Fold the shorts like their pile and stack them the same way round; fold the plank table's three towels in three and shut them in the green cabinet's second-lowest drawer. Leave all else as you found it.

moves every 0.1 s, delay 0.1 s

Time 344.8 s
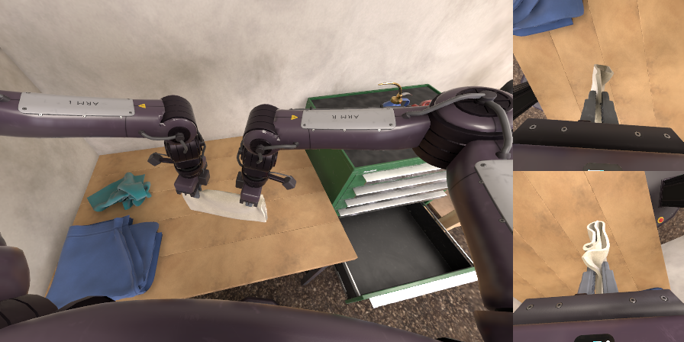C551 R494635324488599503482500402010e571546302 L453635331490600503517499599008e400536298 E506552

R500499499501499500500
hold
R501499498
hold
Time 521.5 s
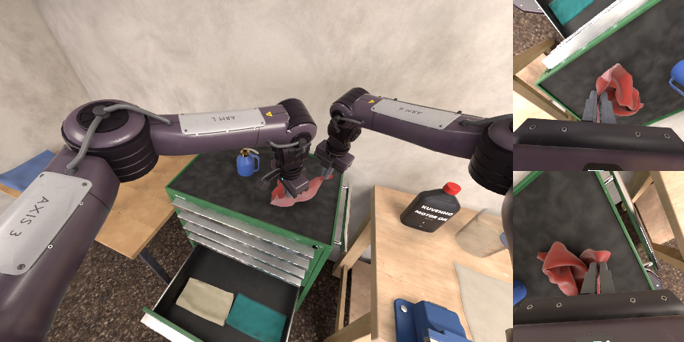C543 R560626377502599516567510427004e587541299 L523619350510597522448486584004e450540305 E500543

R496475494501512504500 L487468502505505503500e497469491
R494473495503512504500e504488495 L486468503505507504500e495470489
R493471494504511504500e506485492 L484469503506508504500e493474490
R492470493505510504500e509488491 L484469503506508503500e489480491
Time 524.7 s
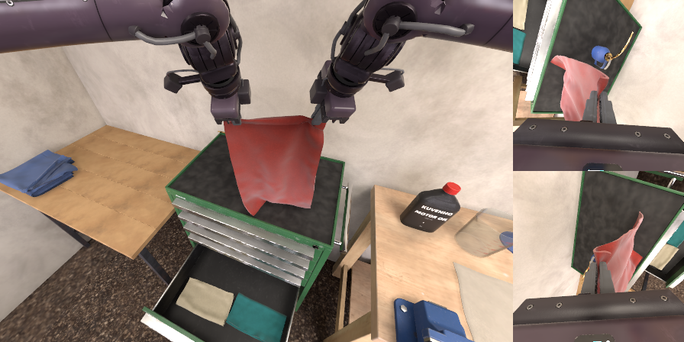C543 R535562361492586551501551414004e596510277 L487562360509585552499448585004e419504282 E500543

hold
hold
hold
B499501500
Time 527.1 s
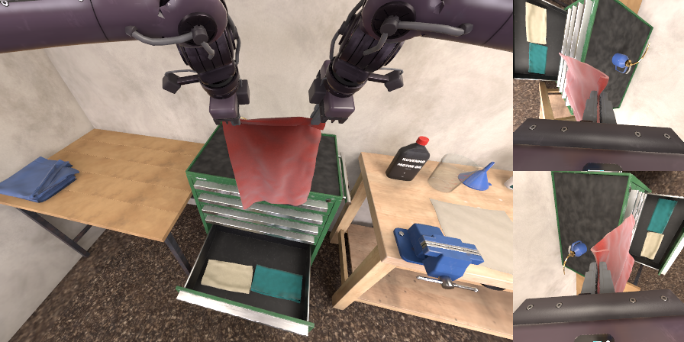C543 R534562361492586551501551414004e597509277 L486562360509585552499448585004e419504281 E500543

B503536494
B504539493
B504543491
B505547491
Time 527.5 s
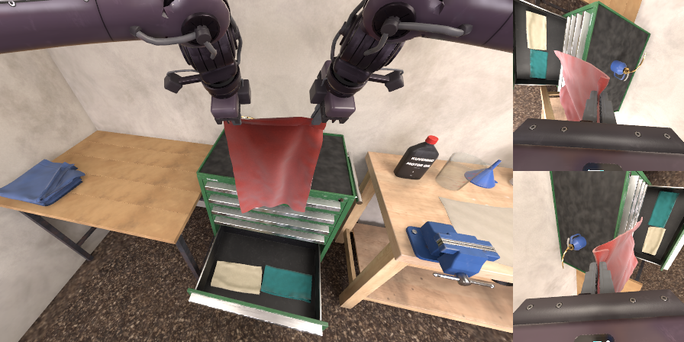C543 R535563361492586551501551414004e598510277 L487562360509585552499448585004e421504281 E500543

B505550491
B505554490
L497499498 B505557489
B505559489
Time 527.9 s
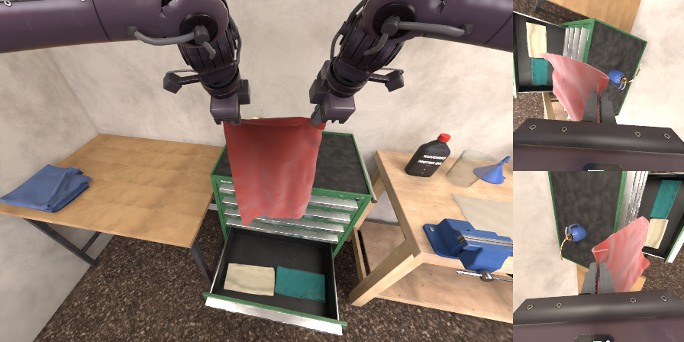C543 R535562361492585551501551414004e599509277 L487562360509585552499448585004e421504281 E500543

B506561489
B506563488
B506564487
B506565488
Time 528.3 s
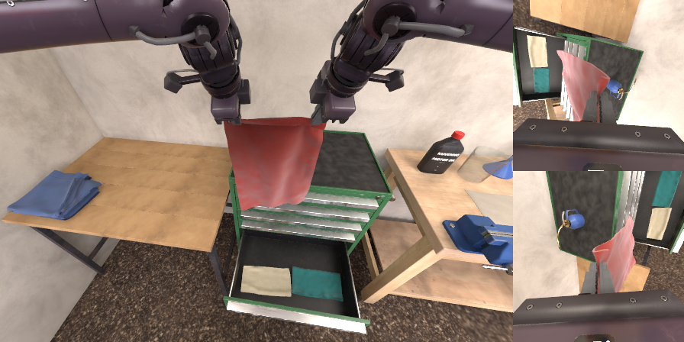C543 R535563361492586551501551414004e600510277 L487562360509585552499448585004e422504281 E500543

B507566488
B507566487
B506566487
B506566488
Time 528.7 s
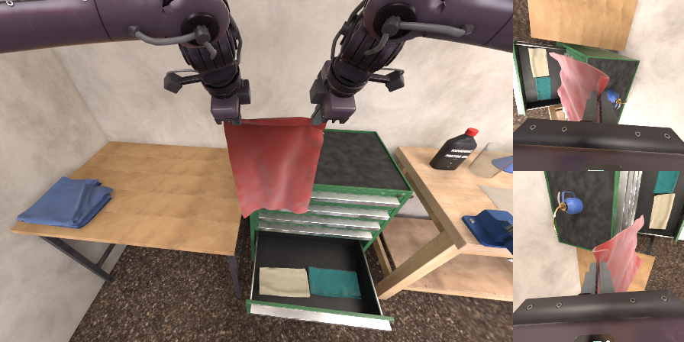C543 R535562361492586551501551414004e600510277 L487562360509585552499448585004e423504281 E500543

B506565488
B506564488
B506562488
B506560488
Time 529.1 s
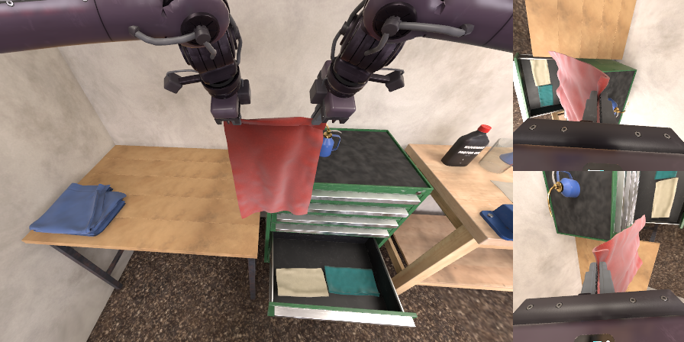C543 R535562361492586551501551414004e600510277 L487562360509585552499448585004e422504281 E500543

B505558489
B505555490
B505552490
B505549491
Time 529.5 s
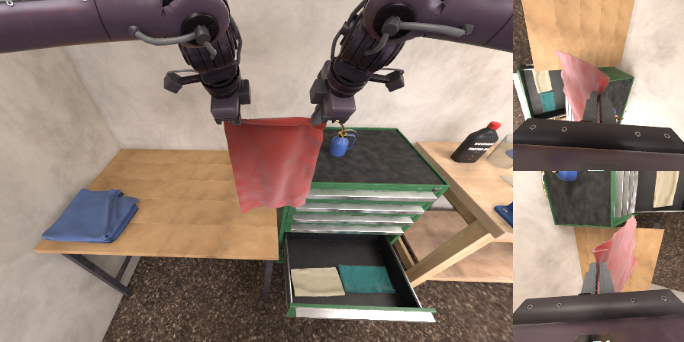C543 R535562361492586551501551414004e600510277 L487562360509585552499448585004e422504281 E500543

B504546492
B504542492
B503537492
B503533494
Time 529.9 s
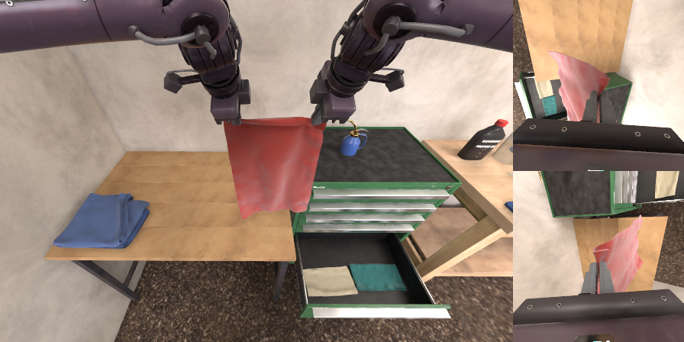C543 R535562361492586551501551414004e599510277 L487562360509585552499448585004e422504281 E500543

B502529495
B502524495
B502519496
B501515497
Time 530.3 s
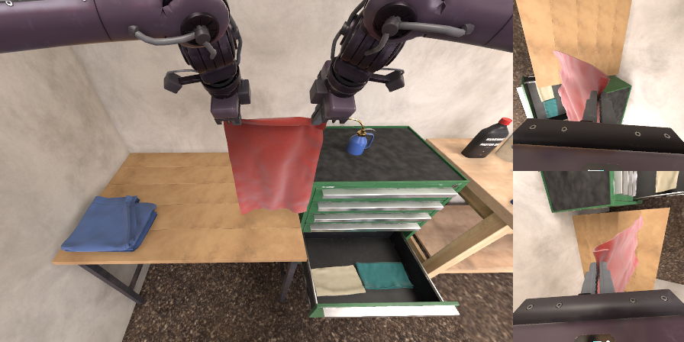C543 R535562361492586551501551414004e598510277 L487562360509585552499448585004e421504281 E500543

B501510498
hold
B502503498
B508508493
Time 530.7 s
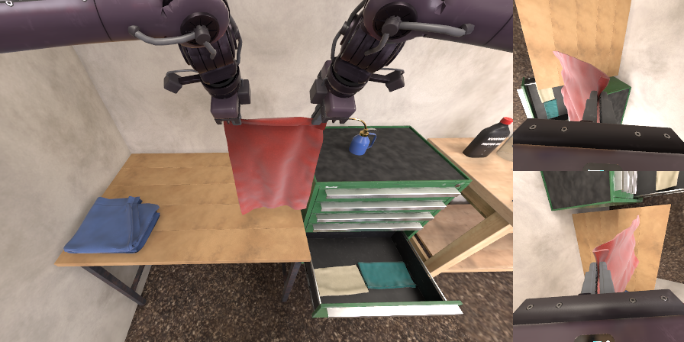C543 R535562361492586551501551414004e597510277 L487562360509585552499448585004e420504282 E500543

B516516485
B523523478
B529530472
B535535468
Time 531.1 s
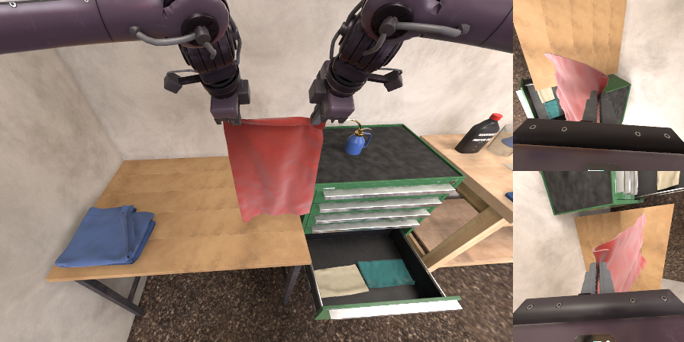C543 R534562362491585551501552414004e595510278 L486562361509585552500448585004e418504281 E500543

B540540463
B543542459
B545544457
B546545457
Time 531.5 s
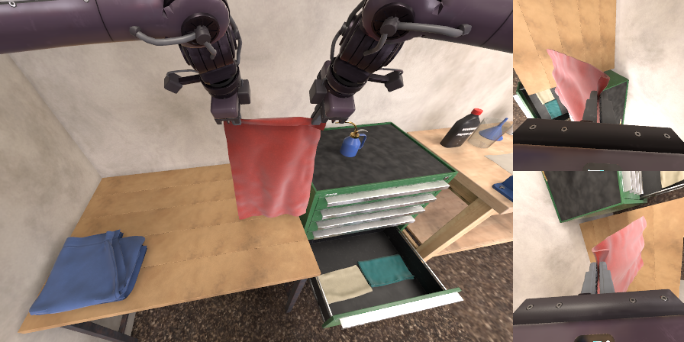C543 R535563361492586551501551414004e598510277 L487562360509585552499448585004e421504278 E500543

B546545457
B544543458
B541541461
B537537465
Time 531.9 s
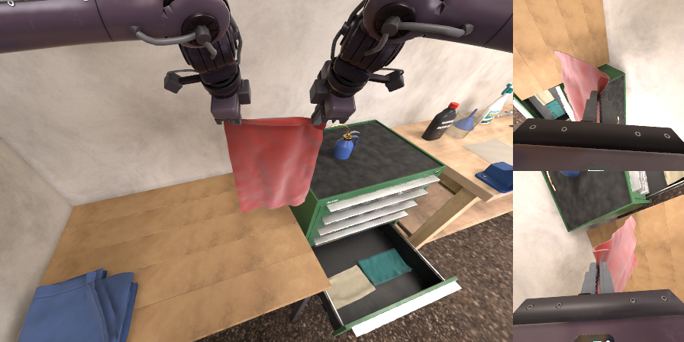C543 R535563361492586551501551414004e599510276 L487562360509585552499448585004e421504278 E500543

B532532470
B526526475
B520520481
B513513488
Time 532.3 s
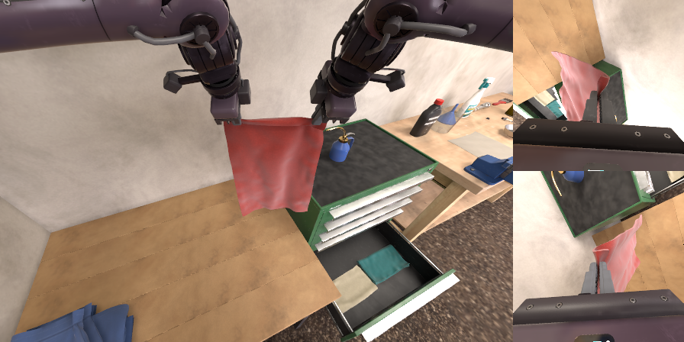C543 R535562360492586551501551414004e598509275 L487562359509585552499448585004e420504279 E500543

hold
hold
hold
hold
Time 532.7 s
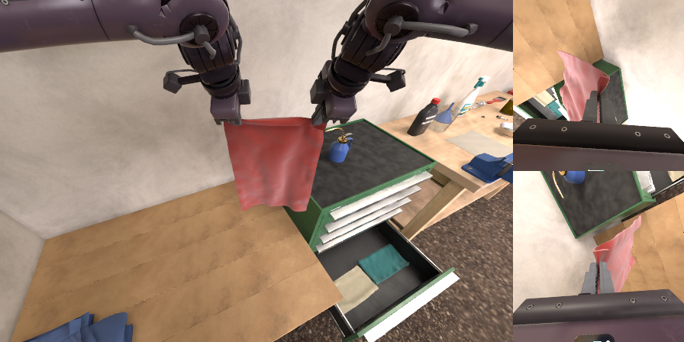C543 R535562360492586551501551414004e597509276 L487562359509585552499448585004e419504281 E500543

hold
hold
hold
hold
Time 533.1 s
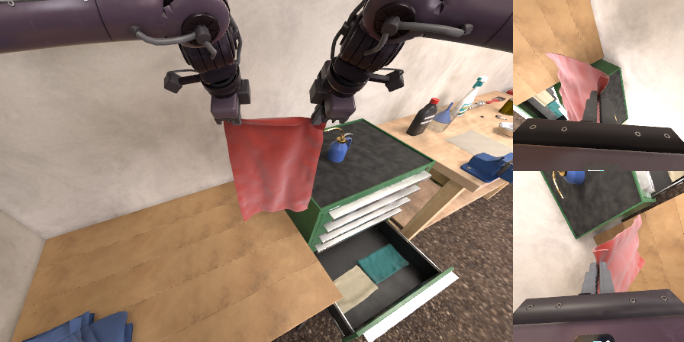C543 R535563361492586551501551414004e596510277 L487562360509585552499448585004e419504282 E500543

hold
hold
R500499498 L500499498
hold
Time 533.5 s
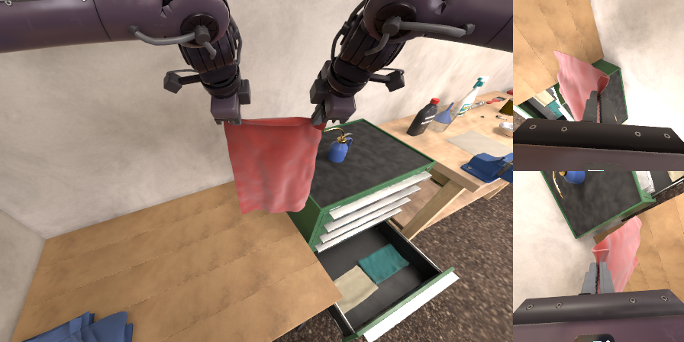C543 R535562361492585551501551414004e597510277 L487562360509585552499448585004e419504282 E500543

R499503500e498504503 L499503500e502505502
R499509499e498510502 L499510499e502511502
R499516498e498517502 L499517498e501518502
R500522498e499522503 L499522498e501522502
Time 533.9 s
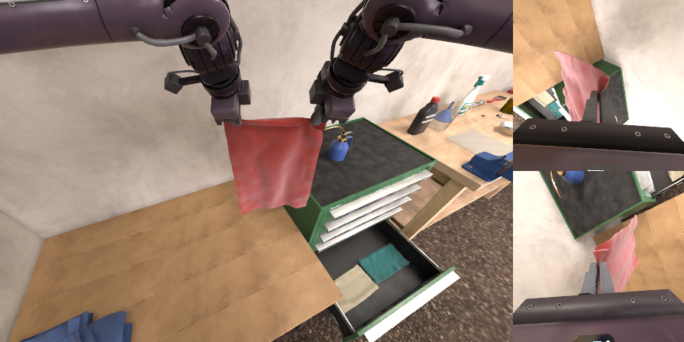C543 R535563361492586551501551414004e596509277 L487563360509585552499448585004e419503282 E500543

R500525498e500524503 L499524498e501523503
R500524498e499522503 L499523499e501523503
R500520499e498520502 L500520499e502521502
R499517499e498520502 L499518498e502520501
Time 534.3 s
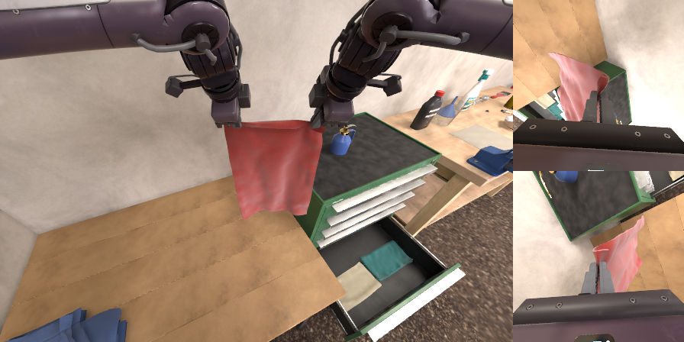C543 R535565361492586551501551414004e597509277 L487564360509585552499448585004e419504282 E500543

R499517498e498520502 L499517498e502521501
R499519498e498521502 L499518498e502522502
R499519498e498521502 L499520499e502522502
R500517499e497520502 L499517499e502520501
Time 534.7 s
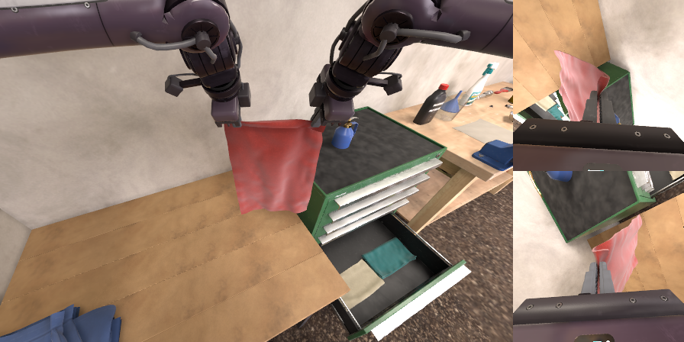C543 R535564361492586551501551414004e597509277 L487564360509585552499448585004e419503282 E500543

R500510499e497515501 L500510499e503515500
hold
hold
hold
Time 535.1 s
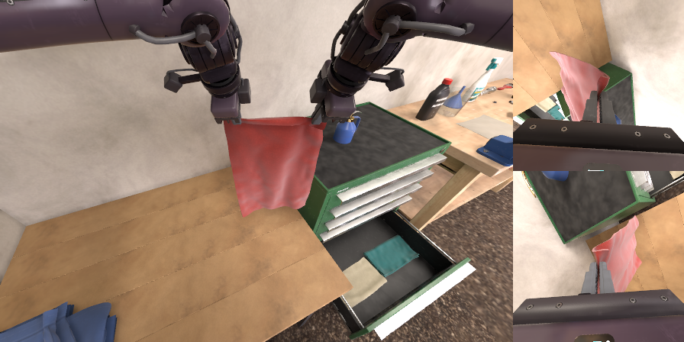C543 R535562361492586551501551414004e596510277 L487562360509585552499448585004e419504281 E500543

hold
hold
L499500499
hold
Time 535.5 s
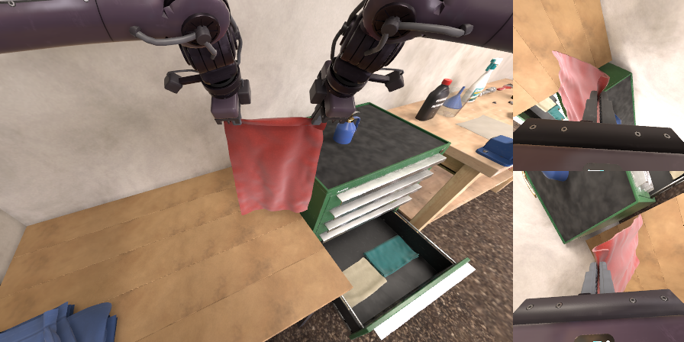C543 R535563361492586551501551414004e596510277 L487562360509585552499448585004e419504282 E500543

hold
hold
hold
hold
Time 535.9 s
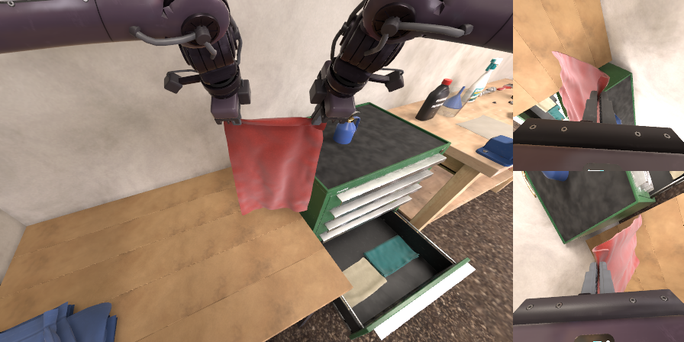C543 R535563361492586551501551414004e596510277 L487562360509585552499448585004e419504282 E500543

hold
hold
hold
hold
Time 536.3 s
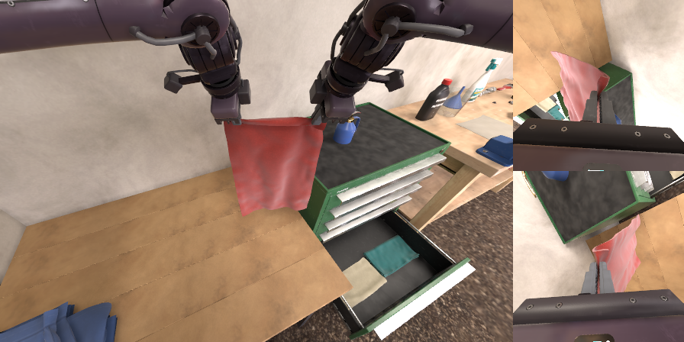C543 R535563361492586551501551414004e596510277 L487562360509585552499448585004e419504282 E500543

hold
hold
hold
hold
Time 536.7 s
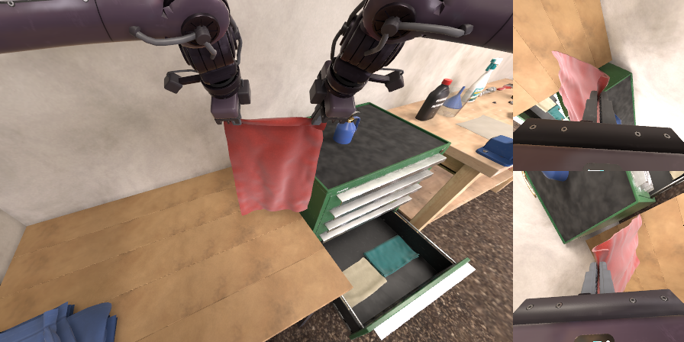C543 R535563361492586551501551414004e596510277 L487562360509585552499448585004e419504282 E500543

hold
R495500499 L495500499
R491501500 L490501500
R486502502 L485502502
R483502503 L482503503
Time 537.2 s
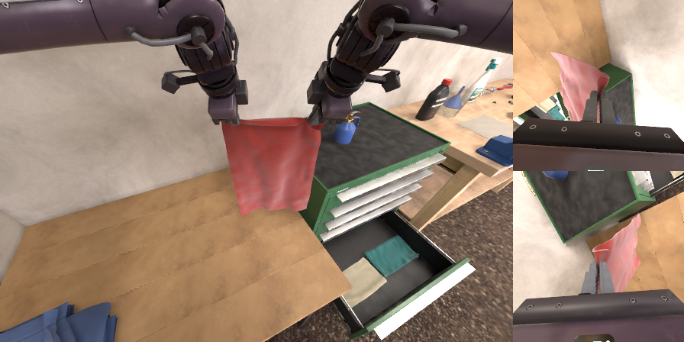C543 R533563361492586551501551414004e595509278 L485563360509585552500448585004e417504282 E500543

R483502503 L481503503
R483502502 L482503503
R483503501501501500500 L482503502
R484503502 L483502502
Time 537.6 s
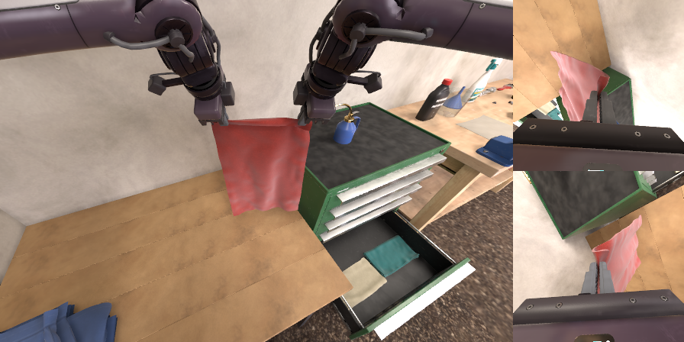C543 R526564363492586551501551414004e590509281 L478564362509585552499448585004e412507280 E500543

R484502502 L482502502
R484502502 L482503503
R487502502 L486503502
R491501501 L489502501
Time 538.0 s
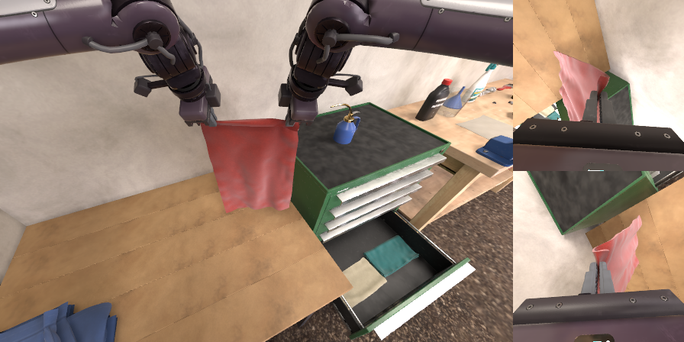C543 R519566364492585552501552415004e584508285 L470566364509585552499448585004e407509279 E500543

R496500500
hold
R502499498
hold
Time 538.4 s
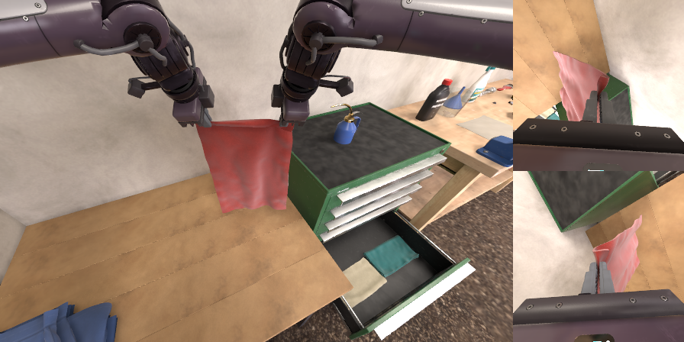C543 R516566365492585552501552415004e582508286 L467567365509585552499448585004e406510278 E500543

L500499499
hold
R501503497 L499503497
R501507495e501501500 L500507495499500500500e500501501
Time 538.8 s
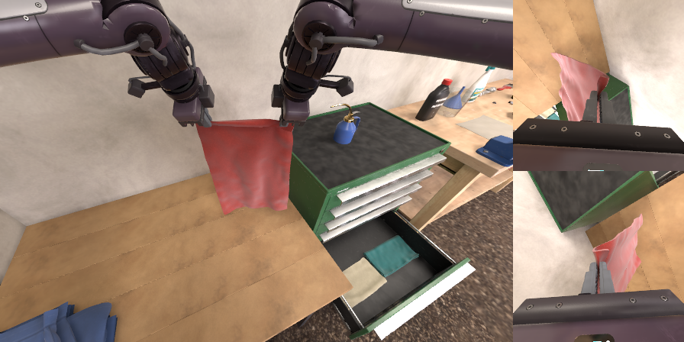C543 R516566365492585552501552415004e582508286 L467566365509585552499448585004e405510278 E500543

R502511493499500501500 L501511493e500501501
R502513492 L501513492498501500500
R502516490498500500500 L500516490
R501518489 L500518489498500500500
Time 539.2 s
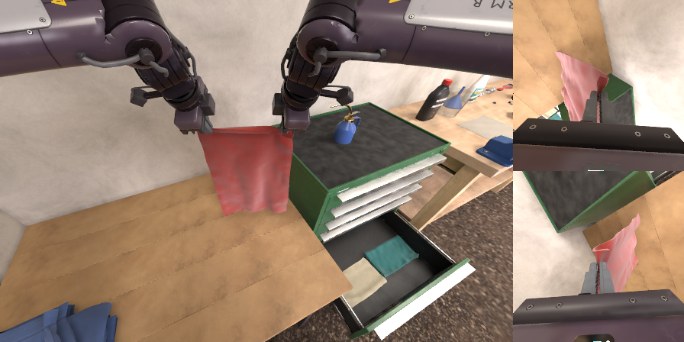C543 R516571363491586551500551414004e584510286 L467571363510586551499449586004e404511278 E500543

R501520486498501500500 L500519486497500500500
R501520483497501500500 L500520483497500501500
R501520480497500500500 L500521480498500501500
R501521478497500500500 L500520478498500500500
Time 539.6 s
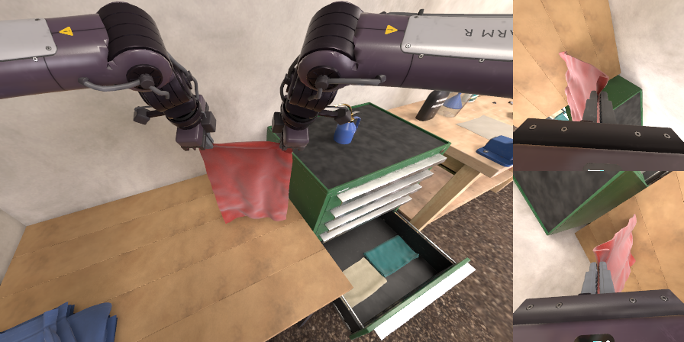C543 R517580357492587548500548412004e586512287 L468580357510587547500452588004e402514279 E500543

R501520477e504504501 L500519477497500500500
R501520475498500500500e504503500 L500520475497500500500
R501519474497500500500 L499519474497500500500
R501519473 L500518473e495504497
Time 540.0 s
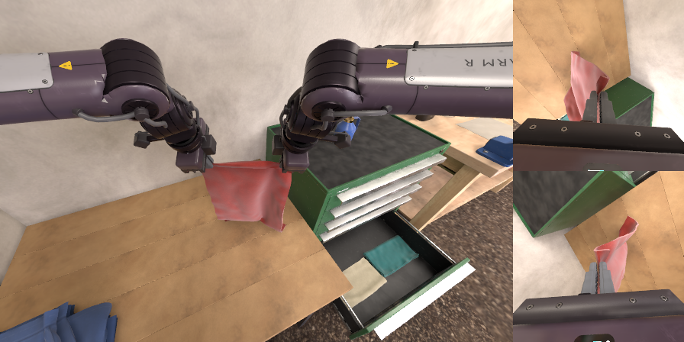C543 R517589348491589545501545411004e589515287 L468589347510589545499455589004e398517278 E500543

R500518473498500500500 L500518473498500501500e496503498
R500518473497500500500 L500518473497500501500e496504500
R501518474497501500500 L500518473497500500500e496505500
R501520474497501500500 L500519474497500500500
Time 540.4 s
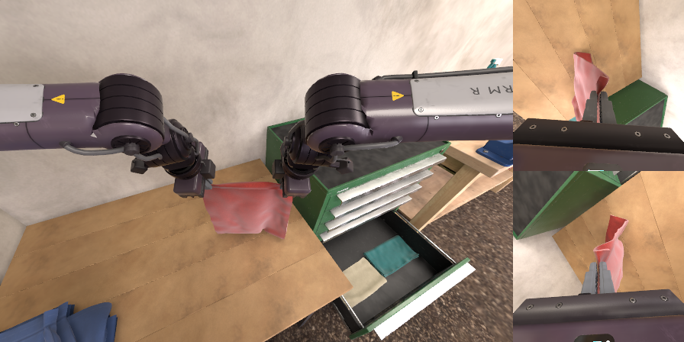C543 R517597337491590542501542409004e591517287 L468598336510590542499458591004e395518277 E500543

R500520474497500500500 L499520475497500500500
R500520475497500500500 L499520475497500501500
R501521476496500499500 L500520476496500501500
R501522477496500499500 L500521476496500500500
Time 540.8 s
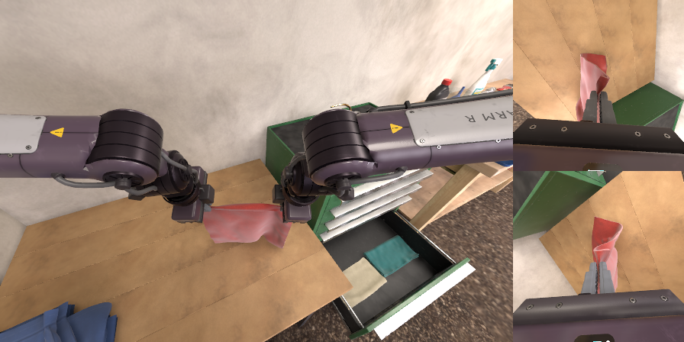C543 R517607326491592538500539408004e592520289 L468606325510592538499462592004e394521277 E500543

R501522477496500500500e497506506 L500522477496500500500e499506504
R500522476496500500500 L500522477496500500500e501505505
R501522476496500500500 L500522476496501500500
R501522477496500500500 L500521477496501500500
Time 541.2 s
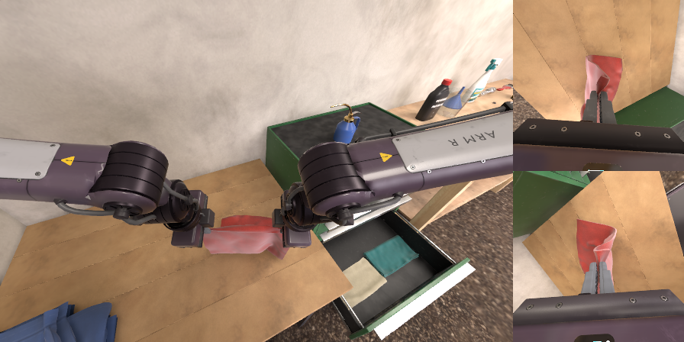C543 R517616316492594533500533406004e590522292 L468616315510594533499467594004e394524279 E500543

R500522477496500500500 L500521477495500501500
R500522477496500500500 L500522477495500501500
R501522477495500500500 L500522477496500500500
R501522477494500500500 L500522476495500500500
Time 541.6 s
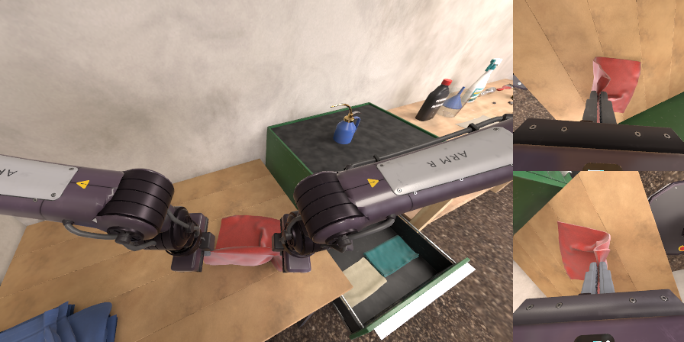C543 R517627306491596528500528404003e588528295 L468626306510596526500473596004e395528283 E500543

R501521476494500500500e493511508 L500521476494500500500e505509507
R501521475494500500500 L500521476494500500500
R501521476494500500500 L500521476494500500500e502517508
R500520478494500500500 L500520477494500500500e497524506
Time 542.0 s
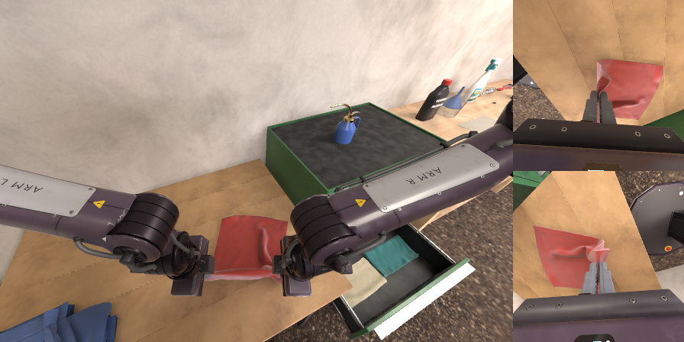C543 R517636296491598519500519402003e585533299 L468636296510598519500481598004e396533286 E500543

R500518480494500499500 L500518480494500500500e498522505
R501517482495500499500 L500516482494500501500
R501514484496499500500 L500514484495500501500
R501512486496500500500 L500512486496500500500e498514501
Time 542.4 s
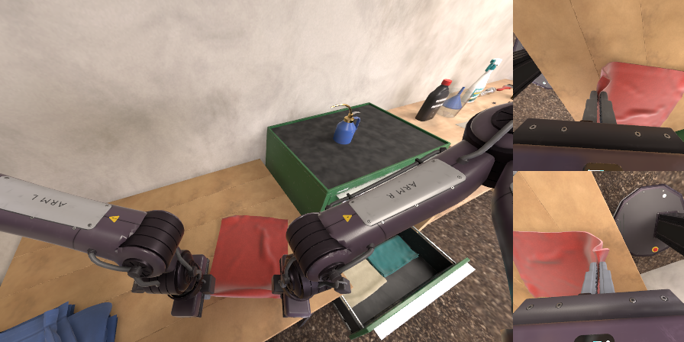C543 R517645287492599511500511401003e583540302 L468645287510599510500490599004e397542289 E500543

R501510488496500500500 L500509488497500500500e495515499
R500507490 L500507490498500500500e496514499
R500504494499500500500 L500504494e499509500
L500501497
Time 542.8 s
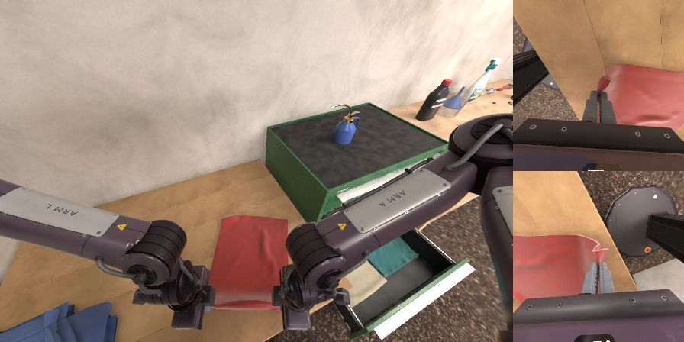C543 R517650282492599506500506400003e582544303 L468649282510599506500494600004e396548290 E500543

hold
hold
hold
hold
R501498503498500500500 L500499504498500500500
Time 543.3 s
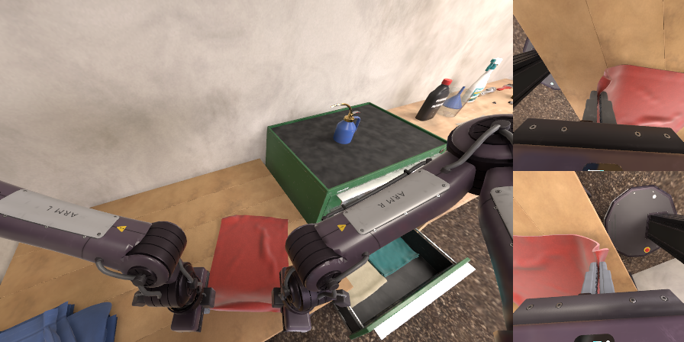C543 R517650282492599506500506400003e582544303 L468649281510599505500495600004e396548290 E500543

R501497508496501500500 L501498511495501500500
R502496513494501500500 L502498516493501501500
R502496517492501500500 L502498519492501501500
R502498519490502500500 L501498522491502500500
